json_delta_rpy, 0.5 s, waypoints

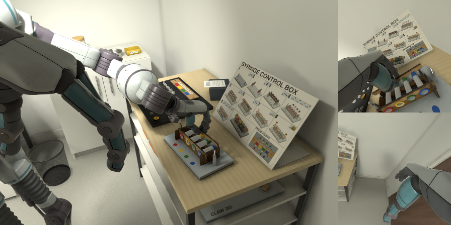R 591 -364 534, 0 0 -100, 100 0 0, 119, tips 21 -14 152, 30 130 154, 6 130 155. L 731 244 108, 19 15 -97, -77 -59 -24, 2, tips 21 -45 153, 33 -68 154, 9 -67 154. Base. Camera 769 -581 729, -16 82 -54, 99 15 -7

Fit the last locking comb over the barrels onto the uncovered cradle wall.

{"right": {"position": {"x": 0.0, "y": -0.1, "z": 0.2}}, "left": {"position": {"x": -2.7, "y": 0.8, "z": -12.8}, "rotation": {"roll": 1.5, "pitch": -1.1, "yaw": -0.8}, "grip": 0.00, "thumb": {"thumb_x": 1.1, "thumb_y": -7.7, "thumb_z": -2.3}, "index": {"index_x": -0.4, "index_y": 3.5, "index_z": -1.8}, "middle": {"middle_x": -0.5, "middle_y": 4.2, "middle_z": -1.9}}}
